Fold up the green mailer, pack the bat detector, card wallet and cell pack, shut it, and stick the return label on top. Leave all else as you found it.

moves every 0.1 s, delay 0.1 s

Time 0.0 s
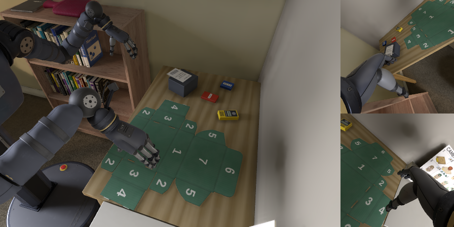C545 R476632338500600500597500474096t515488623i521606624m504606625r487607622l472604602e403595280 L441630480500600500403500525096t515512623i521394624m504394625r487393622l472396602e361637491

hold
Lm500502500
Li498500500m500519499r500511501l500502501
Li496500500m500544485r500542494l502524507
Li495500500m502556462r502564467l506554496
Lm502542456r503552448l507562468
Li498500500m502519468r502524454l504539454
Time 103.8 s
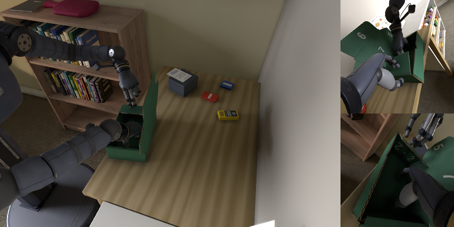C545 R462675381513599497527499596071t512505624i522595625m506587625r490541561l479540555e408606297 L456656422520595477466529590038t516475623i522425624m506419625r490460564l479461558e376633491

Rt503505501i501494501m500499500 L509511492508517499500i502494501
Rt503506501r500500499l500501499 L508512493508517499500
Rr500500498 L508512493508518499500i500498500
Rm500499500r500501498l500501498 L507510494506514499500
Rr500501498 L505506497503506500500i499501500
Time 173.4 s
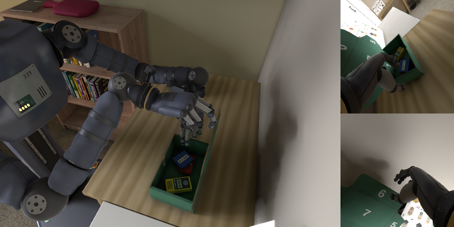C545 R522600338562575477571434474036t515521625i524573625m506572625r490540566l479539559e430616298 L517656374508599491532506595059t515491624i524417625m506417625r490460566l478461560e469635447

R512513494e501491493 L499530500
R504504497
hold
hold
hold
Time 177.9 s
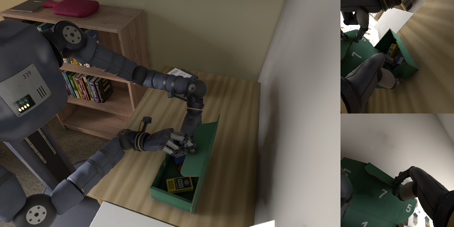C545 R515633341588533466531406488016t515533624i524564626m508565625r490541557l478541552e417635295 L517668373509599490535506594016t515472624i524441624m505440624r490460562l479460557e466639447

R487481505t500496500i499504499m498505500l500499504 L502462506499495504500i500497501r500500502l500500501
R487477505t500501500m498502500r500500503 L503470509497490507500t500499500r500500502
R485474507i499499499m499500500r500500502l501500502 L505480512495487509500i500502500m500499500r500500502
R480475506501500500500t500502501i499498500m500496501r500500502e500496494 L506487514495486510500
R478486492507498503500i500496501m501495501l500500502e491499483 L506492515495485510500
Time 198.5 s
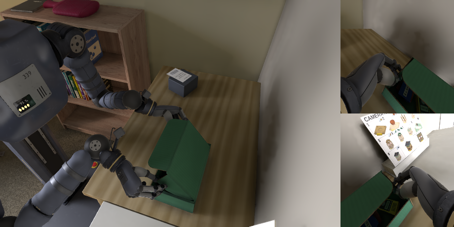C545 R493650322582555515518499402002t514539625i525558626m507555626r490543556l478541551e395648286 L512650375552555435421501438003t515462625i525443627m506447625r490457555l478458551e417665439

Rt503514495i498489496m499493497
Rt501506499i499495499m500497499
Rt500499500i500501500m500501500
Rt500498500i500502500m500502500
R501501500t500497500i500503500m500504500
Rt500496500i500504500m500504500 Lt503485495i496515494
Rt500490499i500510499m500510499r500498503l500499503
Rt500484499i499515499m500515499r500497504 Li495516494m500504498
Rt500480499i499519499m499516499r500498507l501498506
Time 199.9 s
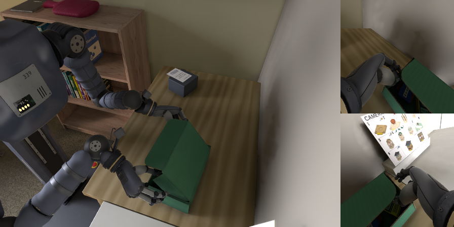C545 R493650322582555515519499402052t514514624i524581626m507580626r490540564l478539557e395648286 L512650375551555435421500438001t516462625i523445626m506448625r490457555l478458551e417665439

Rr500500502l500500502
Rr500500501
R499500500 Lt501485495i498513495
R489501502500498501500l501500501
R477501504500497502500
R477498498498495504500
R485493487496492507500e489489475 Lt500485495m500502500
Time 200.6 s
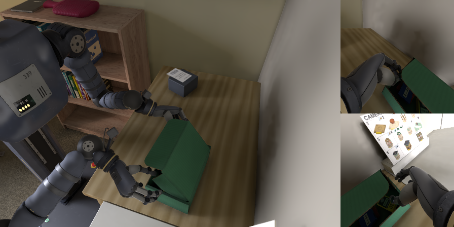C545 R487650323580557518522500402052t514513624i524581626m507580626r490540566l479539560e392649284 L512650375551555435421500438001t516462625i525445626m506448625r490457555l478458551e417665439

R491490478495489509500e490480466
R492488473495487510500
R495486477495486510500
R498483484494487510500
R504478493494487510500 Lt499485495i496514494m500502499
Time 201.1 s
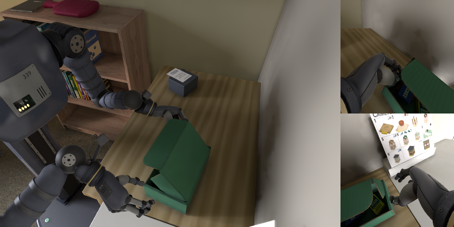C545 R482645312564571528543496410052t514513624i524581626m507580626r490540566l479539560e386639268 L512650375551556435421500439001t516462625i525445626m506448625r490457555l478458551e417665439

R508473500494487510500
R511470503494486511500e526471491
R511469505494486511500e528469493
R511472506494487510500
R511478509494487510500
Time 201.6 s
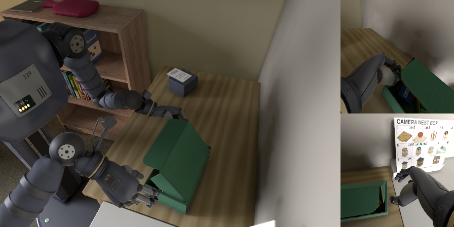C545 R485630313542585532565496424052t514513624i524581626m507580626r490540566l479539560e397625262 L512650375551556435421500439001t516462625i525445626m506448625r490457555l478458551e417665439

R512488514495487510500
R513497520495487509500
R515503525494487510500
R516505528493486511500
R517505529494486510500
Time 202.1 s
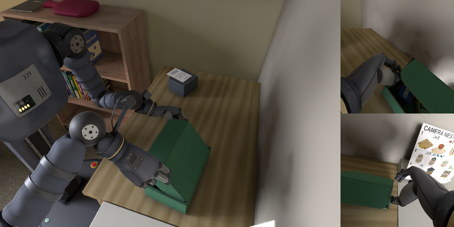C545 R491627323517594529582503443052t514513624i524581626m507580626r490540566l479539560e411615268 L512650375551556435421500438001t516462625i525445626m506448625r490457555l478458551e418665439

R517505529494486510500
R516505528494486511500e527483525
R516506528494486510500e525483526
R511504519496491506500
R504501508498496502500
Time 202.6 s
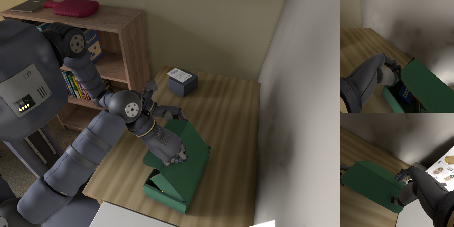C545 R499630338492598519593514465052t514513624i524581626m507580626r490540566l479539560e426607281 L512650375551556435421500439001t516462625i525445626m506448625r490457555l478458551e417665439

R500500500
hold
hold
hold
R496503502500504499500 Lt499491497i497508497m500501500
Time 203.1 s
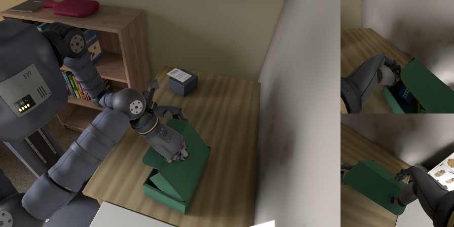C545 R499630339491598518593514467052t514513624i524581626m507580626r490540566l479539560e427606283 L512650375551556435421500439000t516462625i525445626m506448625r490457555l478458551e417665439

R492507503499507497500 Lt500498500i500501500m500501500
R490508504498508496500 Lt500501500i500499500m500499500
R491507504499507497500 L498501501t500503500i500498500m500497500
R495505502499504498500 L490501509501502500500t500503500i500496500m500496500
L484500517502505501500t500506500i500492500m500492500r500501502l500501501
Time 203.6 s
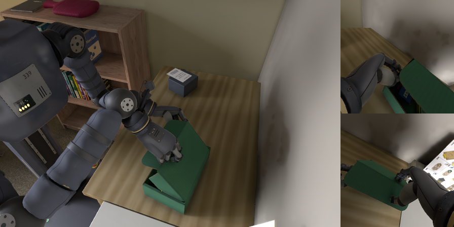C545 R495633340498599517589509456052t514513624i524581626m507581625r490540566l479539560e426609283 L511651375550556434421500439005t516464625i525443626m506446625r490457555l478458551e417665440

Rm499499500 L489499519504510501500t499515499i500488499m500485500l501503503
R499501501 L499498516507514501500t499520499i499486499m500483500r500500505l501503504
L506498514508516502500t499523499i499482499m500481500r500501504l500501504e527479544
L509497512508516502500t500515500i499483500m500482500r500501507l500500503e531474543
Rm500498500 L510496510508517502500e530472538
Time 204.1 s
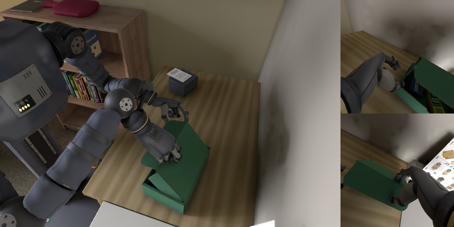C545 R495633340499599516589508456053t515513624i524581626m506581625r490540566l479539560e426610283 L508650384534565431409503458049t515487624i524423625m506424625r490459561l478460555e420659459

L509497508508517502500r500501504l501500502e528471532
L509499503508516502500r500500502
L509500498508516502500l500500502
Rm500497499 L508501493508517503500l500500502
Rt501500500 L507502490508517502500
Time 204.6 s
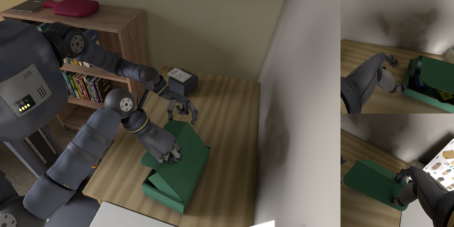C545 R495633340499599516589508456053t515513624i524581626m506581625r490540566l479539560e426610283 L512650386513575435401504486062t515492624i524415625m506415625r490460566l479460557e435644475

L507502488508516502500
Rt501501501 L508502487508516502500
L508503487508516502500
L507503487508516502500
Rm500498500 L507503486508516502500
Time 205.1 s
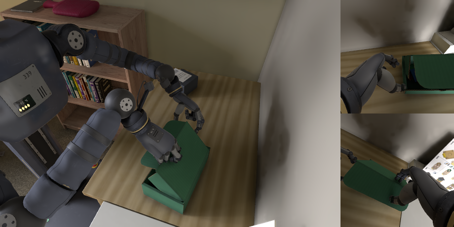C545 R495633340499599516589508456052t515513625i524581626m506580625r490540566l479539560e426610283 L516652380488585448402498520062t515492625i524415625m506415625r490459566l478460559e451635474

L507502487507516502500
L504501492504510501500
hold
Rt500501499
hold
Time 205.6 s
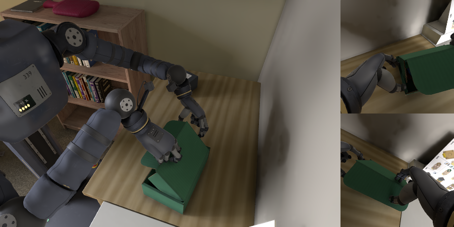C545 R495633340499599516589508456052t515513625i524581626m506580625r490540566l479539560e426610283 L518653376477588458407494537062t515492625i524415625m506415625r490459566l478460559e460632467

L500501500
R499501500m500498501 L498506498500501500500
R498501501500501499500m500499501 L497512496
R497501501 L497514497500501500500
R497501501499501499500 L498513498
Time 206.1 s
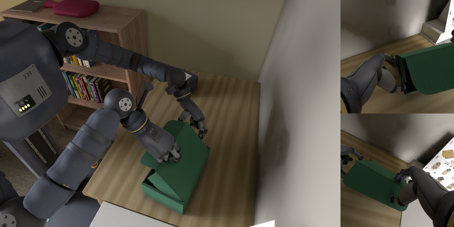C545 R495634340500599516589507455052t515514624i524581626m506580626r490540566l479539560e426610283 L517656375477588458408494538062t515492625i523415625m506415625r490459566l478460559e459633467

R498503501498501496500 L499514499
R499505501496500492500 L498518499
R501509499494500489500t500499500m500498499 L498519499t498499500
R503513498493500487500 Li499499500
R506517497494500490500e494507495 Lt495498500
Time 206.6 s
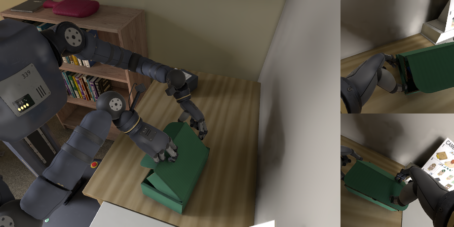C545 R494635341511599510589495454051t515514624i524581626m506579626r490540566l479539560e424612282 L517657375478588457408495538063t518493624i525415625m506415625r490459566l478460559e458634467

R509519496497500494500t499500501m500501500e496506498 Li498499500
R514518493502500502500e498504500 Lt494498500
R516518491505500509500 Lt493497500
R513516492504501508500t500503500m500501500
R509515496502500504500t502502500m500499500 Lt495498500i497500501
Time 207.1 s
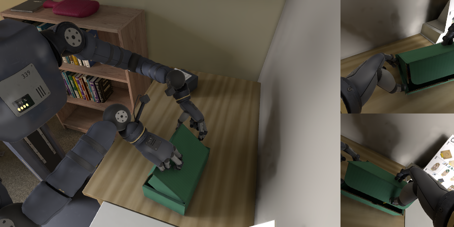C545 R498643339515599508589490455056t513509625i524581626m506580625r490540566l479539560e422615281 L517657375479588457408496538063t515492624i525414625m506415625r490459566l478460559e458634467

R504513499499500499500t503508500i500497500m500495500r500500499l500500499
R500511500498500496500t503510500r500500498l500500498
R500509500r500500497l500500497
Li498501501
R503505500500501501500r500501498
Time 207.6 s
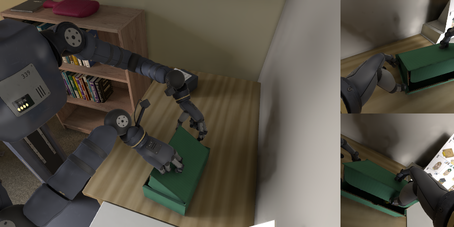C545 R498647338517598507588488455056t513509625i524578626m507582625r490540564l479539557e421617281 L517657375479588456407497538063t515492624i524413625m506415625r490459566l478460559e458634467

Rl500500499
R503505499r500501499 Li498501500
hold
R503508498501499501500t502507500m499496500 Lt496502500i498498500m500497500
R503512496500498500500t502505500i500502500m499498500r500500501l501500501 L498516498t497503500
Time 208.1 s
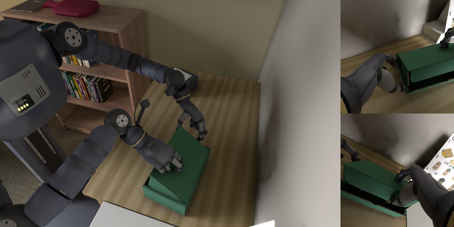C545 R498647338518598506588487454056t513509625i524578626m507582625r490541562l478539556e421617281 L517657375479588456407497538062t514491624i524414626m506415625r490459566l478460559e457634467

R500515496498498497500t502502500i500504500m500502501r500500502l500500502 Lt498504500i498497500
R495516499497499494500t501501500i500505500m500503501l500499503 L498515498t499505500
R492514502497500494500r500500502l500500502 Lt499506500i498496500
R492510505498500496500t500501500i500499500r500499502 L498513498t501503500
R493508506500500500500t500507500i500494500m500493500e499502500 L498502499503500503500t503500500
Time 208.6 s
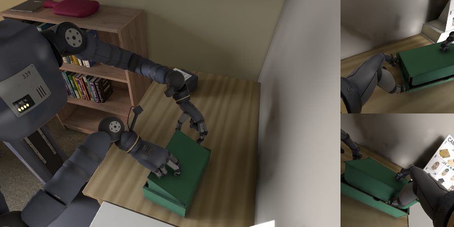C545 R496652338527596502587476458065t515506625i524584626m506589626r490541564l478539559e418620279 L517658375480588456407497538071t512496624i524409625m506412625r490459566l478460559e457635468

R494507505503500505500t501509500m500491499r500500499l500500499 L499488499503499503500i497502501
R496505503505500509500r500501498l500500498 L505475507502498502500i499502500
R495503502506500512500 L513468524t502495500i501503500m500502500r500500499
R494502503507500514500t500508499i499497499r500500498l501501498 L514475528t501491500i502504500m500504500r500500497l501500497
R495502504508500514500t500508499i499497499m499491499r500500497l501501498 L508489515t500501500i501501500m500499500r500501500l501501501
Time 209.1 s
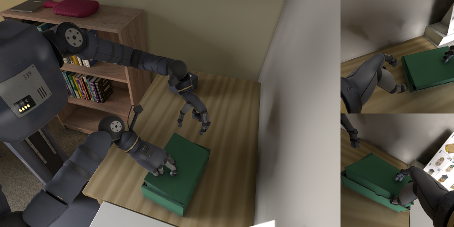C545 R493654339518598506589486456058t515510625i524579626m507588625r490541564l478539557e418621280 L519650379479588458407494536068t515495624i522410625m506412625r490459566l478460559e460630470

R497503502507500513500t500509499i500495499m499490499l501501498 L502498503t500503500m500498500r500500501
R499505499506500512500r500500497l500500498 Lr500500502l500500502
R501505499505500511500t500501500i500503500m500498500r500500497l500500498 Lt500502500
R501504500505500510500t499490501i500509501m500506502r500499505l500499505
R501505500505500509500i500509501m500507502l500499505
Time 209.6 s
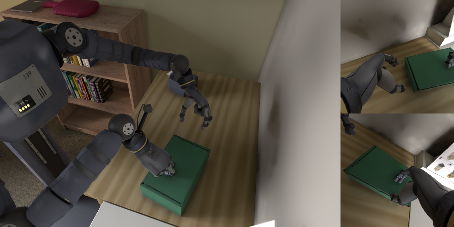C545 R491655341494598518589513456042t515520624i523576625m506578624r490541559l479540554e420620282 L521647383478588458407494536068t515495624i523412625m507412625r490460566l479461560e460628472

R502506499504500507500t500492500m500507501
R502495499503500505500m500507501e504493500
R500477499m501508502
R501470499m500504501
R500482500m500498500
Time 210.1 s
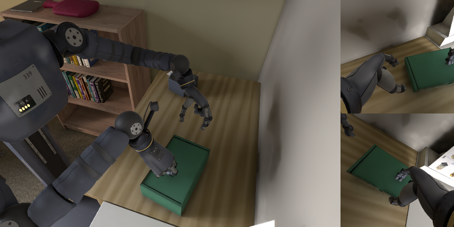C545 R492649340485596523587524457060t515510624i524583626m506587626r490540566l479539559e422617282 L521647383478588458407494536068t515495624i523412625m507412625r490460566l479461560e460628472

Rm500497499
R500500500m500497499
hold
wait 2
L499501500
hold
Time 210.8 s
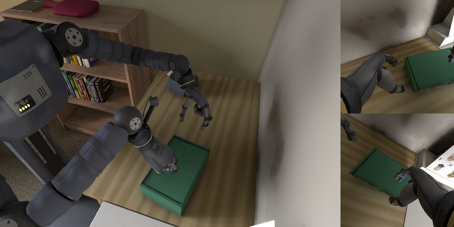C545 R492647341485596523587524457058t515510624i524583626m506584625r490540566l479539559e423615282 L521647383478588458407494536068t515495624i523412625m507412625r490460566l479461560e460628472

hold
hold
Le499505496
L500500499e496518487
Le493528478
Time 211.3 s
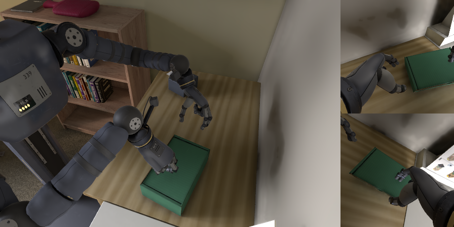C545 R491647341485596523587524457058t515510624i524583626m506584625r490540566l479539559e423615282 L521647383478588458407494536068t515495624i523412625m506412625r490460566l479461560e460629471

Le491530473
L500500500e491528470
Le491526468
Le492524466
Le493522464
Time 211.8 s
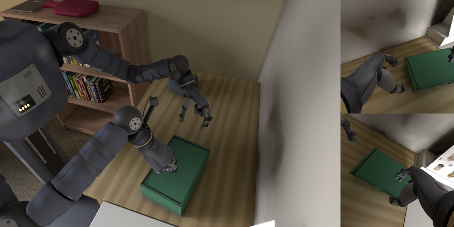C545 R491647341485596523587524457058t515510624i524583626m506584625r490540566l479539559e423615282 L521647383478588458407494536068t515495624i523412625m506412625r490460566l479461560e455644457

Le494518465
Le496510477
hold
hold
R500500499500499500500t500501500i500499500 L499500504t500499500i500501500m500501500
